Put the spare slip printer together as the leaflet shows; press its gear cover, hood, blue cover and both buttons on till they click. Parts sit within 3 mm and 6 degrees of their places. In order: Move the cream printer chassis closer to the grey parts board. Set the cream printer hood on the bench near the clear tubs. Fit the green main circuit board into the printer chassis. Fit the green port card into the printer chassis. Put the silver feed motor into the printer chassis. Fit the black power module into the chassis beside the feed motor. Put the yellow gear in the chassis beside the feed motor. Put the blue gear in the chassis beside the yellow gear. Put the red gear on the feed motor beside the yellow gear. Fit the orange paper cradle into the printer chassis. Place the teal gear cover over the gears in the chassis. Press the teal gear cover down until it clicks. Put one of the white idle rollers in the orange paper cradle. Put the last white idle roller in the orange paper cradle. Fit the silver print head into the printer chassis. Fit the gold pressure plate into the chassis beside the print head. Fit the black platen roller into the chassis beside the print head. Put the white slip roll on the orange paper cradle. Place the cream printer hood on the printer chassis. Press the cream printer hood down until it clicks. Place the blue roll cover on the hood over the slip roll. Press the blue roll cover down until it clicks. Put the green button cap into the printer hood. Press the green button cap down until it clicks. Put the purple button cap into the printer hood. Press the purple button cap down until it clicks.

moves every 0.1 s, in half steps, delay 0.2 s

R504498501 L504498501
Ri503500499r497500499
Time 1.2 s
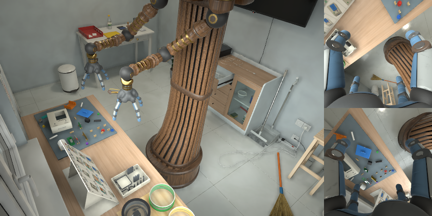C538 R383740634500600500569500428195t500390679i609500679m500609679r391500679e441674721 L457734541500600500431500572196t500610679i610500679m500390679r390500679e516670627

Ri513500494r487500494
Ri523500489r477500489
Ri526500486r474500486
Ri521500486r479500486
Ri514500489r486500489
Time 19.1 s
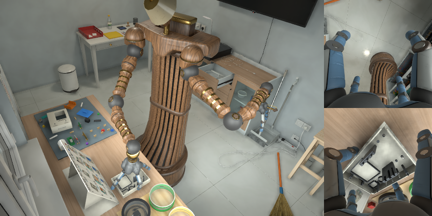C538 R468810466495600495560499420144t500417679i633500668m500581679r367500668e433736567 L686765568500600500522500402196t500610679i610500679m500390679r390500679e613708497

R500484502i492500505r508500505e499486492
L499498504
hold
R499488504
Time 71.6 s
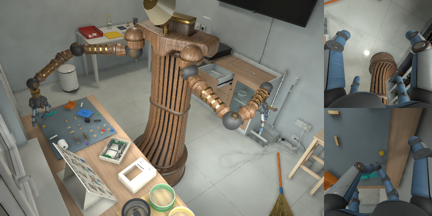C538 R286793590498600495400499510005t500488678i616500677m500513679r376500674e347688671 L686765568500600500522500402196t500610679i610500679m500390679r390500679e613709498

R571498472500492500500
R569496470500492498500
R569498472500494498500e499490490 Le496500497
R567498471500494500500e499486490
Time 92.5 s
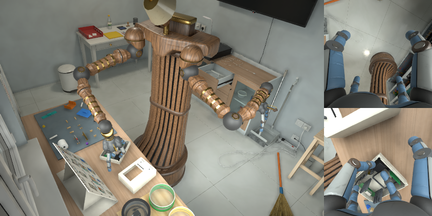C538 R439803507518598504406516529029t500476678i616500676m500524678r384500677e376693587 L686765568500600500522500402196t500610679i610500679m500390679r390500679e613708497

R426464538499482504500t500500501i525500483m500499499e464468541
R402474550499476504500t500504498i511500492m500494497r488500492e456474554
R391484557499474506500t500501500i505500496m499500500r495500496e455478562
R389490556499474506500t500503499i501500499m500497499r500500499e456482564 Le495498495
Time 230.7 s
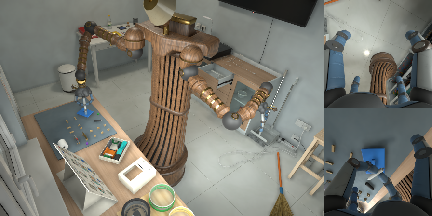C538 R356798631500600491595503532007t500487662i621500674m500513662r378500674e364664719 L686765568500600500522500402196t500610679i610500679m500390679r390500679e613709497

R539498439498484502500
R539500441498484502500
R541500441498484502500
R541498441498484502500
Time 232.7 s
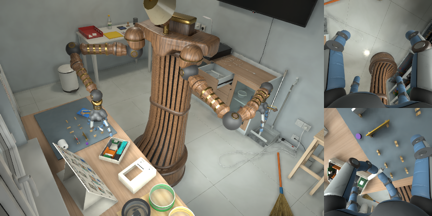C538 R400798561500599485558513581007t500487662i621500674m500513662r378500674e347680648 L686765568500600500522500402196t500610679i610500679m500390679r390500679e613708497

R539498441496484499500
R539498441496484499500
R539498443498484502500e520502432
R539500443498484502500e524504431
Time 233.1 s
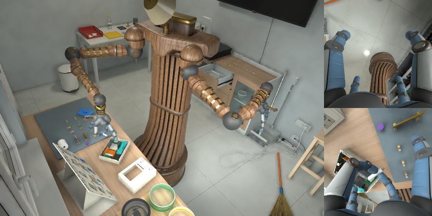C538 R410798546501598483546515588007t500487662i621500674m500513662r378500674e351684630 L686765568500600500522500402196t500610679i610500679m500390679r390500679e613708497

R539502441496484499500e525512437
R536506445496486499500
R531512452496486501500
R526520461496488501500
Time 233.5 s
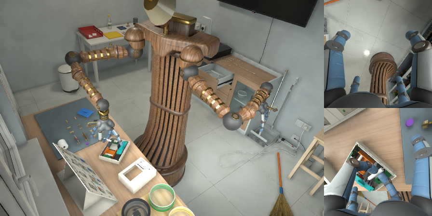C538 R418798533503598482535516592007t500487662i621500674m500513662r378500674e355684619 L686765568500600500522500402196t500610679i610500679m500390679r390500679e613709497

R518528474498494500500
R510530487498496500500
R505526497
R502520500
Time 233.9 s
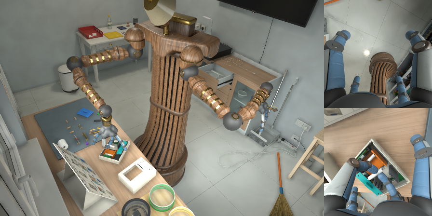C538 R424803524504598481528517594007t500487662i621500674m500513662r378500674e360689610 L686765568500600500522500402196t500610679i610500679m500390679r390500679e613709497

R500512502
Rm500497499r501500500
R499500504
hold
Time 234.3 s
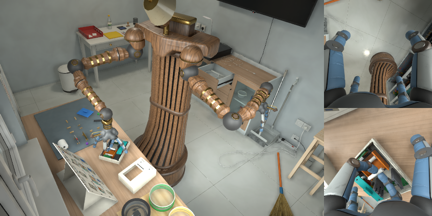C538 R424808523504598480527518595007t500487662i621500674m500513662r378500674e361693608 L686765568500600500522500402196t500610679i610500679m500390679r390500679e613709497

hold
hold
hold
hold
hold
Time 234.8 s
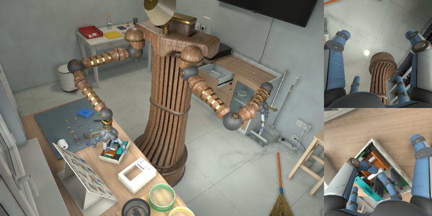C538 R424808523504598480527518595007t500487662i621500674m500514663r379500675e360693609 L686765568500600500522500402196t500610679i610500679m500390679r390500679e613709497

R497498504m500496497
hold
R500498502
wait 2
R499498504503500507500
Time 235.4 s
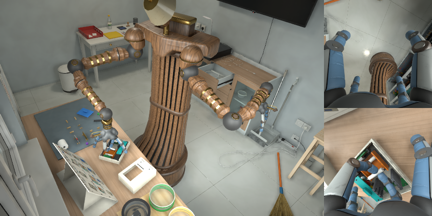C538 R424808523504598480527518595007t500487662i621500674m500514662r379500675e360693609 L686765568500600500522500402196t500610679i610500679m500390679r390500679e613709497

R497500504504500511500
R500502502503500508500
R502504502e508496485
R502504502
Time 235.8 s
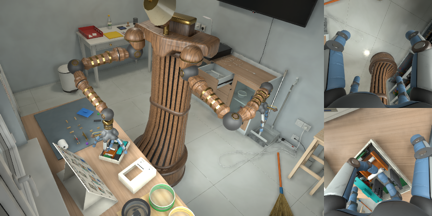C538 R424808523499598482526518595007t500487662i621500674m500514662r379500675e362692606 L686765568500600500522500402196t500610679i610500679m500390679r390500679e613709497

R502500500
R502500500498500498500
R500502502497500493500
R499506504497500492500
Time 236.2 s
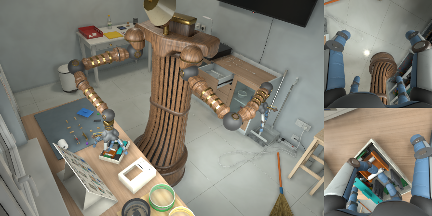C538 R424809523499598482526518595007t500487662i621500674m500514662r379500675e363691604 L686765568500600500522500402196t500610679i610500679m500390679r390500679e613709497

R497506504497500492500
R500506502
R500506502
R500506502
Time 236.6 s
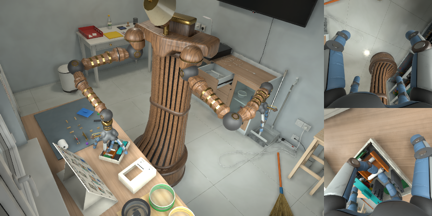C538 R424810523504598480527518595007t500487662i621500674m500514662r379500675e361694608 L686765568500600500522500402196t500610679i610500679m500390679r390500679e613709497

R500506502
hold
hold
hold
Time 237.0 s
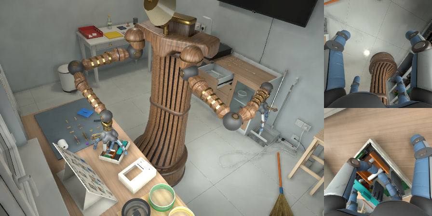C538 R424812523504598480527518595007t500487662i621500674m500514662r379500675e361695608 L686765568500600500522500402196t500610679i610500679m500390679r390500679e613709497

R499492504
R500484502
R500480502
R500482502
R500488502
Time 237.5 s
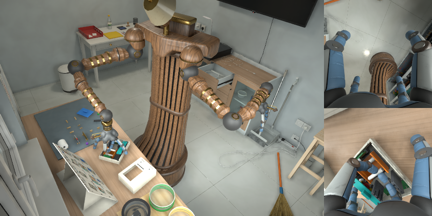C538 R424810523504598480527518595007t500487662i621500674m500514662r379500675e361694608 L686765568500600500522500402196t500610679i610500679m500390679r390500679e613709497

hold
hold
hold
R497498504501500506500
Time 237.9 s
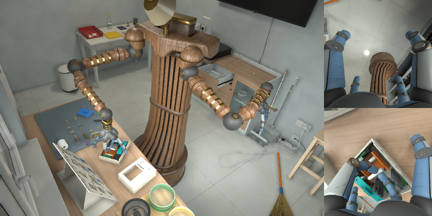C538 R424808523504598480527518595007t500487662i621500674m500514662r379500675e361693608 L686765568500600500522500402196t500610679i610500679m500390679r390500679e613709497

R495498503504500513500
R499502504
R502506502
R502504502
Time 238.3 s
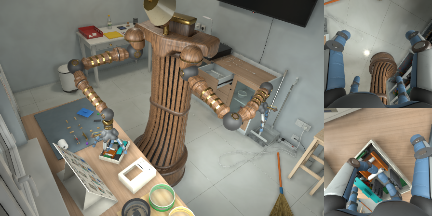C538 R424808523499598482526517595007t500487662i621500674m500514662r379500675e362691605 L686765568500600500522500402196t500610679i610500679m500390679r390500679e613709497

R502500502
R502500502498500498500
R502502502497500495500
R500504502497500493500
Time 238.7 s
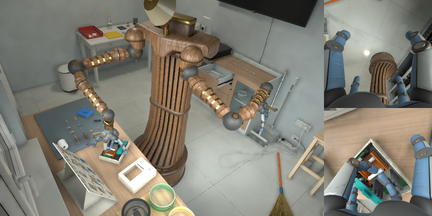C538 R424809523499598482526518595007t500487662i621500674m500514662r379500675e362692605 L686765568500600500522500402196t500610679i610500679m500390679r390500679e613709497

R498506502497500492500
R498506502
R500506502
R500506502
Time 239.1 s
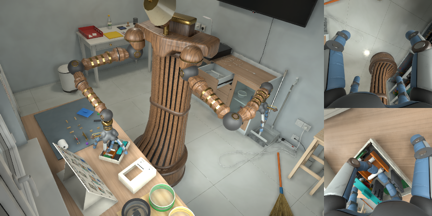C538 R424810523504598480527518595007t500487662i621500674m500514662r379500675e361694608 L686765568500600500522500402196t500610679i610500679m500390679r390500679e613709497

R499506504
R499504504
hold
hold
